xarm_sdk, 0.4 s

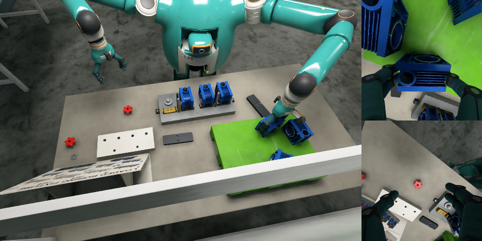R 308 -379 223, 0 0 -100, -77 64 0, 95, tips 0 -57 145, 12 56 147, -12 56 147. L 480 313 135, 0 0 -100, 57 -82 0, 78, tips 0 50 145, 12 -46 147, -12 -46 146. Base. Camera 882 -47 822, -50 -3 -87, -4 100 -1
right.set_servo_cartesian([308.0, -379.5, 222.5, -179.8, 0.0, -130.0])
right.set_gripper_position(643)
right.move_thumb(0.0, -56.7, 145.3)
right.move_index(11.5, 55.8, 146.8)
right.move_middle(-11.5, 55.8, 146.7)
left.set_servo_cartesian([480.1, 313.0, 134.7, 179.9, -0.1, 34.7])
left.set_gripper_position(527)
left.move_thumb(0.0, 49.6, 145.3)
left.move_index(11.5, -45.6, 146.5)
left.move_middle(-11.5, -45.7, 146.3)
base.move(0.0, 0.0, 0.0)

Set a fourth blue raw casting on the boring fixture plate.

right.set_servo_cartesian([307.8, -379.4, 222.7, -179.8, 0.0, -130.0])
right.set_gripper_position(645)
right.move_thumb(0.0, -57.2, 145.4)
right.move_index(11.5, 56.6, 146.7)
right.move_middle(-11.5, 56.6, 146.5)
left.set_servo_cartesian([478.1, 306.6, 157.9, 179.9, 0.0, 36.5])
left.set_gripper_position(426)
left.move_thumb(0.0, 11.3, 137.7)
left.move_index(11.5, -14.3, 141.6)
left.move_middle(-11.5, -14.2, 141.3)
